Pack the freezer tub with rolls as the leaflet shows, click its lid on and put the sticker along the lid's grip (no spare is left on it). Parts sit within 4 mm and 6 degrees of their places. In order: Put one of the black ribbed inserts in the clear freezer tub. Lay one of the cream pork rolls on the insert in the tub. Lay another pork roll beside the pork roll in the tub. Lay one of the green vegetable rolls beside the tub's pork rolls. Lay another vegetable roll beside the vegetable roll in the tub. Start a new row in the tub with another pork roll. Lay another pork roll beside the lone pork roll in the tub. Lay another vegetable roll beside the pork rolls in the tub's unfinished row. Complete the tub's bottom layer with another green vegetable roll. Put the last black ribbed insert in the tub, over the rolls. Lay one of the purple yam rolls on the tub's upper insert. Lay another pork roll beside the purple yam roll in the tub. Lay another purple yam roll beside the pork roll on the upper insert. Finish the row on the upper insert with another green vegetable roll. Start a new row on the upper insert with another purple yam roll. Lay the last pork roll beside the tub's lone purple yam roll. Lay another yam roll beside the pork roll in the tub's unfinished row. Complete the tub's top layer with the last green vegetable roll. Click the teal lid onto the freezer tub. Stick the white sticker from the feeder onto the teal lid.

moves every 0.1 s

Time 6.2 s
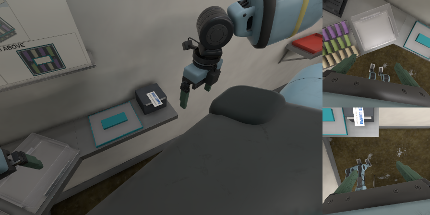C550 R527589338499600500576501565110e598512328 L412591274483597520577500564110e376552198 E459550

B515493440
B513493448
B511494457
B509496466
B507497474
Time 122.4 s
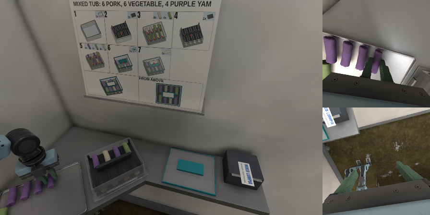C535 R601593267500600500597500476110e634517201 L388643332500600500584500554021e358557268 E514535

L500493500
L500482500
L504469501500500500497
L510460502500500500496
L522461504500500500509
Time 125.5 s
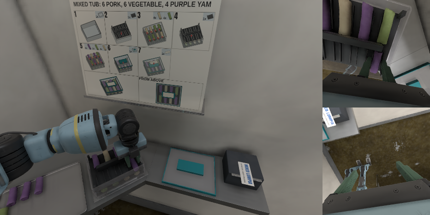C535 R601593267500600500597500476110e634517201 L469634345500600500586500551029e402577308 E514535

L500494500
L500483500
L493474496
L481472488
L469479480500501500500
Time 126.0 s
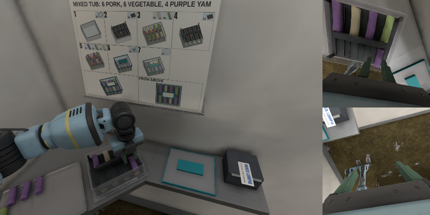C535 R601593267500600500597501476110e634517201 L466624343500600500586500551029e398573307 E514535

L460490475e459488479
L456498471499501500500e456488473
L456500471
L456500471
L455500470500501500500
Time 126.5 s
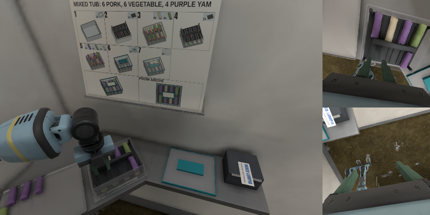C535 R601593267500600500597501476110e634517201 L443622328500600500587500549029e375567292 E514535

L455500471
L455500471499501500500
L456500471
L456500471
L456500470500501500500
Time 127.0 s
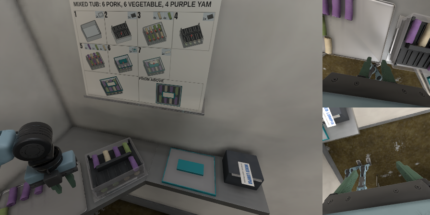C535 R601593267500600500597501476110e634517201 L419622312500600500588500548029e358554268 E514535

L456500470
L456500471
L455501471e494469450
L456504471499501500500
L457507472
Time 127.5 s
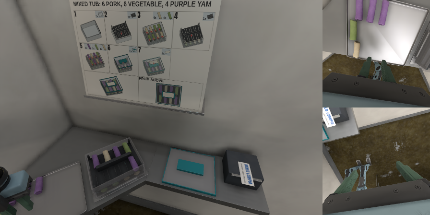C535 R601593267500600500597501476110e634517201 L395623296500600500588500547029e352536241 E514535

L460515474
L466526478500501500500
L477530485
L489527493
L498518498
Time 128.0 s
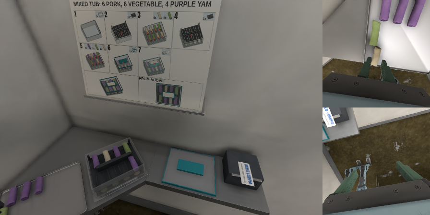C535 R601593267500600500597500476110e634517201 L380635287500600500589500545029e353531234 E514535

L500508499
L500501500
hold
hold
L501506501
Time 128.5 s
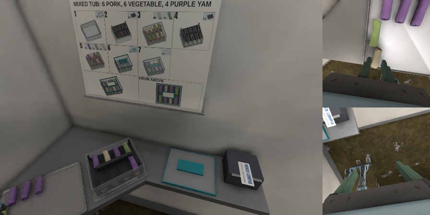C535 R601593267500600500597500476110e634517201 L380637287500600500589500545029e353531235 E514535

L501513500e498509505
L500515500
L500512500
L500507500
hold
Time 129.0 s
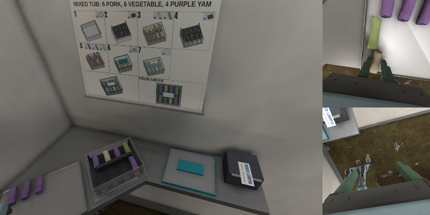C535 R601593267500600500597500476110e634517201 L380643287500600500589500545029e352535238 E514535

hold
L500500499
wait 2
L500500500500500500497
L500500500500500500496
hold
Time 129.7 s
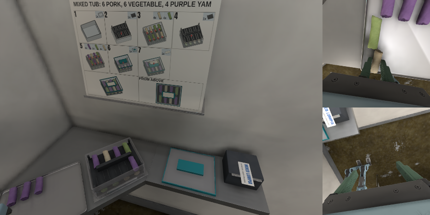C535 R601593267500600500597500476110e634517201 L380643287500600500589500545025e352535238 E514535

L500500500500500500497
hold
L500500500500500500497
hold
hold
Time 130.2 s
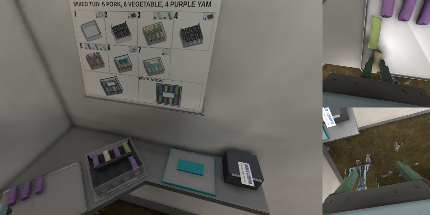C535 R601593267500600500597500476110e634517201 L380643287500600500589500545020e352535238 E514535

L500493500
L500482500
L503469503500500500497
L510459507500500500496
L520461514500500500509
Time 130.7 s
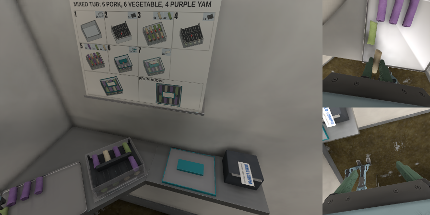C535 R601593268500600500597500476110e634517201 L383629289500600500589500546018e353530233 E514535

L532472522500499500497
L541484528500499500496
L544492530500499500509
L545496531500499500509
L545499530
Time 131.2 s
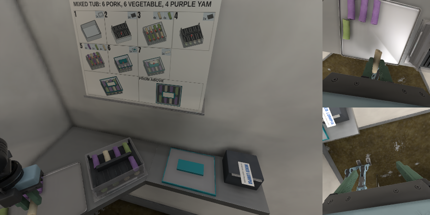C535 R601593267500600500597500476110e634517201 L405622303500600500588500547018e353541250 E514535

L545500530
L546500531500499500500
L545500531
L546501530e528529550
L546500530501499500500
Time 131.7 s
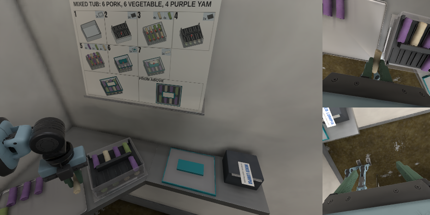C535 R601593267500600500597500476110e634517201 L430622320500600499588500548019e363560277 E514535

L545500531
L545501530
L545500530500499500500
L544501529
L541505527501499500500
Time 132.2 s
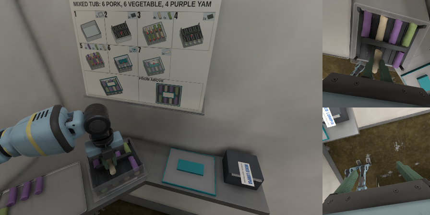C535 R601593267500600500597500476110e634517201 L454622336500600499587501550019e384570298 E514535

L530513520e530508519
L515523510e515508508
L504526503
L500522500
L499513500
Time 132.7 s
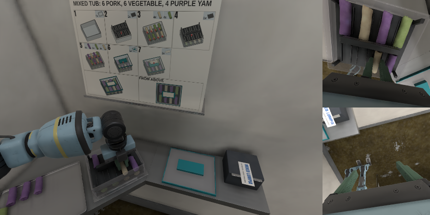C535 R601593267500600500597500476110e634517201 L460633340500600500586500550019e393575303 E514535

L500506499
hold
hold
hold
L499501500500500500510
hold
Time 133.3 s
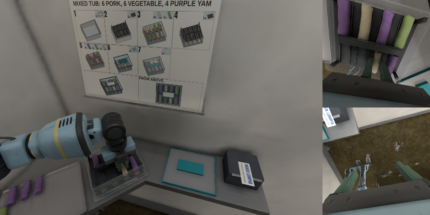C535 R601593267500600500597500476110e634517201 L460633340500600500586500550027e392576302 E514535

L500500500
hold
L500493500
L500483500
L493475500
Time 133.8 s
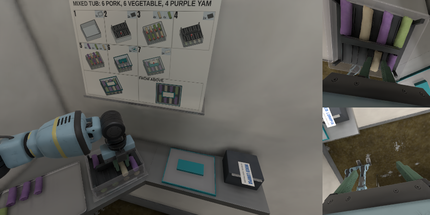C535 R601593267500600500597500476110e634517201 L460630340500600500586500550029e392574303 E514535

L480473497
L466479495
L456490493
L450498492499500500500
L448500492e465483470
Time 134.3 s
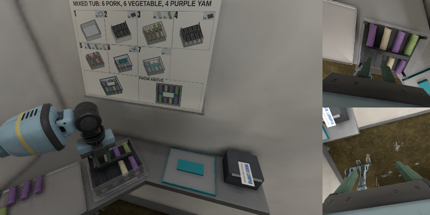C535 R601593267500600500597501476110e634517201 L441622337500600500586500550029e378568293 E514535

L449500492
L450500492
L448500492
L448500492
L448500492
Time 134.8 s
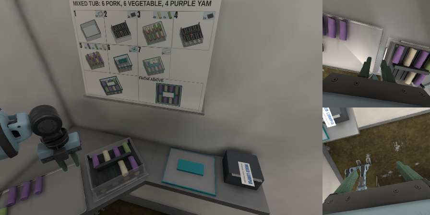C535 R601593267500600500597501476110e634517201 L413622332500600500586500550029e362558276 E514535

L450501492
L449505492
L449509492
L454516493
L463525494
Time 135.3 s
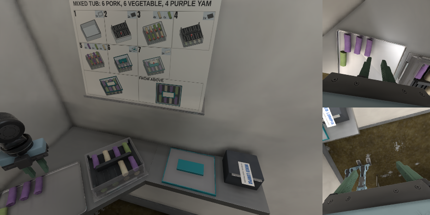C535 R601593267500600500597501476110e634517201 L387626328500600500586500550029e355550261 E514535

L474530496
L488527498
L498518500
L501508500
hold
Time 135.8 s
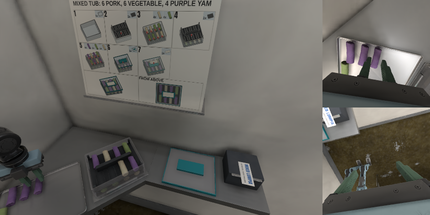C535 R601593267500600500597500476110e634517201 L380637327500600500587500550029e355551261 E514535

hold
hold
L500506500
L500512500
L500514500
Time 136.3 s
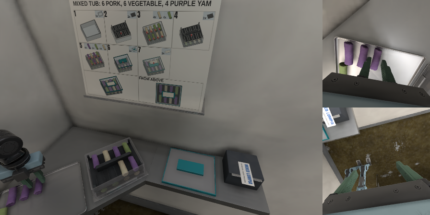C535 R601593267500600500597500476110e634517201 L380640327500600500586500550029e356552262 E514535

L500512500
L500508500
hold
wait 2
L500499500500500500497
L500500500500500500496
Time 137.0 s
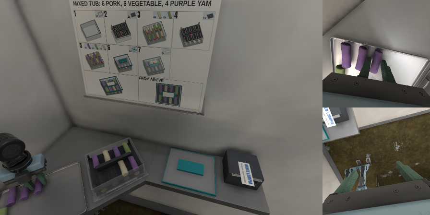C535 R601593267500600500597500476110e634517201 L380643327500600500586500550029e356553263 E514535

L500500500
L500500500500500500497
hold
L500500500500500500497
hold
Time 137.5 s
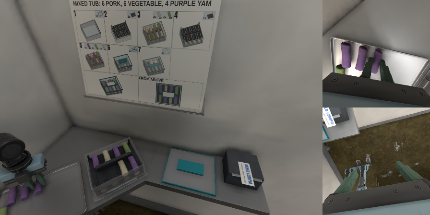C535 R601593267500600500597500476110e634517201 L380643327500600500586500550021e356553263 E514535

hold
L500493500
L500482500
L503469501500500500497
L511460501500500500496
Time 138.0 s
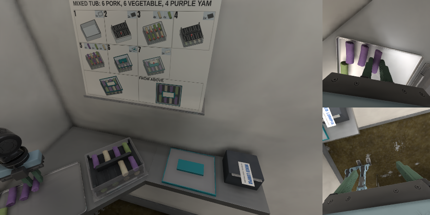C535 R601593267500600500597500476110e634517201 L380635327500600500586500550019e355550261 E514535

L523461503500500500509
L538471504499500500497
L548484505499500500496
L552491506500500500509
L554496506500500500509e513516529
